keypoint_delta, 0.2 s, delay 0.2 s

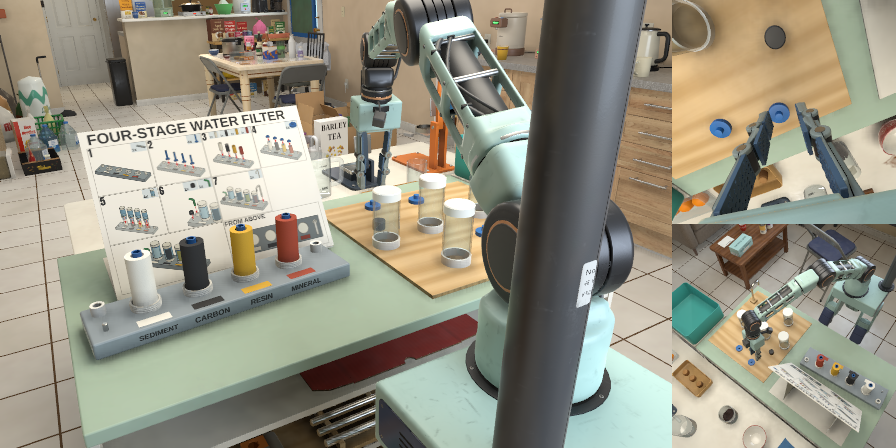R 70 388 1162, -4 99 13, -96 -1 -28, 34. Base. Camera 483, -1 39 92, 100 2 0

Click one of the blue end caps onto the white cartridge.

R504520528502500500501500504 B500500500
